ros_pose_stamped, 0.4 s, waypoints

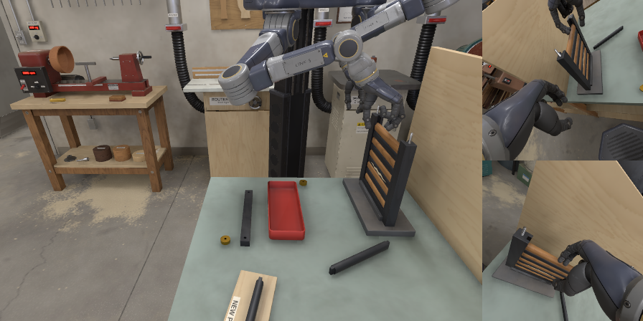R 466 -147 281, 0 -1 -100, 62 78 -1, 36, tips 15 21 125, 24 72 125, 7 72 126, -10 40 66, -21 39 60. L 254 3 248, -1 0 -100, -100 0 1, 33, tips 15 -23 124, 23 -71 125, 6 -70 125, -10 -41 66, -22 -39 59. Base. Camera 944 -838 578, -78 42 -47, 48 87 -3
right_pose: {position: {x: 0.4662, y: -0.1468, z: 0.2812}, orientation: {x: 0.329, y: 0.944, z: -0.004, w: 0.001}}
right_gripper: {position: 0.0360}
right_thumb: {thumb_x: 0.0150, thumb_y: 0.0210, thumb_z: 0.1247}
right_index: {index_x: 0.0236, index_y: 0.0717, index_z: 0.1253}
right_middle: {middle_x: 0.0067, middle_y: 0.0723, middle_z: 0.1258}
right_ring: {ring_x: -0.0098, ring_y: 0.0403, ring_z: 0.0658}
right_little: {little_x: -0.0211, little_y: 0.0387, little_z: 0.0596}
left_pose: {position: {x: 0.2537, y: 0.0029, z: 0.2478}, orientation: {x: 0.709, y: -0.706, z: -0.002, w: 0.002}}
left_gripper: {position: 0.0331}
left_thumb: {thumb_x: 0.0149, thumb_y: -0.0225, thumb_z: 0.1241}
left_index: {index_x: 0.0234, index_y: -0.0708, index_z: 0.1254}
left_middle: {middle_x: 0.0063, middle_y: -0.0705, middle_z: 0.1253}
left_ring: {ring_x: -0.0096, ring_y: -0.0405, ring_z: 0.0661}
left_little: {little_x: -0.0218, little_y: -0.0395, little_z: 0.0591}
base: {forward: 0.0000, left: 0.0000, turn_left: 0.000}

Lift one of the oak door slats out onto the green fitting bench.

right_pose: {position: {x: 0.4857, y: -0.1148, z: 0.2787}, orientation: {x: 0.285, y: 0.959, z: 0.002, w: 0.003}}
right_gripper: {position: 0.0359}
right_thumb: {thumb_x: 0.0151, thumb_y: 0.0207, thumb_z: 0.1247}
right_index: {index_x: 0.0236, index_y: 0.0718, index_z: 0.1252}
right_middle: {middle_x: 0.0067, middle_y: 0.0724, middle_z: 0.1257}
right_ring: {ring_x: -0.0099, ring_y: 0.0402, ring_z: 0.0658}
right_little: {little_x: -0.0208, little_y: 0.0387, little_z: 0.0596}
left_pose: {position: {x: 0.2536, y: 0.0028, z: 0.2479}, orientation: {x: 0.709, y: -0.706, z: -0.002, w: 0.002}}
left_gripper: {position: 0.0336}
left_thumb: {thumb_x: 0.0150, thumb_y: -0.0226, thumb_z: 0.1241}
left_index: {index_x: 0.0233, index_y: -0.0707, index_z: 0.1254}
left_middle: {middle_x: 0.0063, middle_y: -0.0704, middle_z: 0.1253}
left_ring: {ring_x: -0.0097, ring_y: -0.0406, ring_z: 0.0655}
left_little: {little_x: -0.0216, little_y: -0.0395, little_z: 0.0591}
